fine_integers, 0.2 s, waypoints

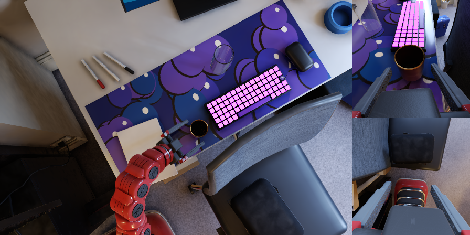R 592 43 1019, 0 0 -100, 0 -100 0, 80. L 564 446 797, 78 10 -62, 13 -99 0, 80. Camera 487 406 1887, 5 10 -99, 87 -49 -1
59236,4332,101899,31405,2,-23,8000,56358,44579,79668,-27746,-1771,-13415,8000

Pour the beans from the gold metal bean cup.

59224,4352,101879,31410,0,-20,8000,58674,44877,77701,-27669,-1820,-13387,8000
